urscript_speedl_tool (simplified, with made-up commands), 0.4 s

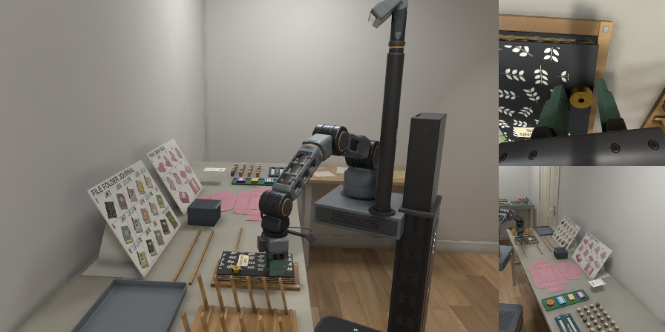R 75 526 1011, 0 100 1, 16 1 -99, 33. Base. Camera 581, 0 22 97, 100 -1 0

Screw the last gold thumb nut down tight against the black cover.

speedl(in_tool([0.001, 0.000, 0.002, 0.00, -0.02, -0.42]), a=5)
rq_move(205)
set_base([0.000, 0.000, 0.000])
